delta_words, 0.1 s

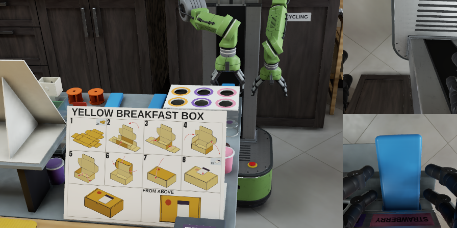R 176 798 1565, 0 100 0, 99 0 -16, 64, tips 18 -40 146, 18 40 147, -18 40 146, -18 -40 147. L 404 974 1876, 4 97 25, -99 0 17, 126, tips 18 74 147, 18 -74 147, -18 -74 147, -18 74 147. Base. Camera 1604, -3 50 87, 100 5 0

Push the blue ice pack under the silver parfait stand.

R right 7 down 1 away 37 tipaway 0 open 1t500500500i500500500m500501500 L right 0 tipaway 0
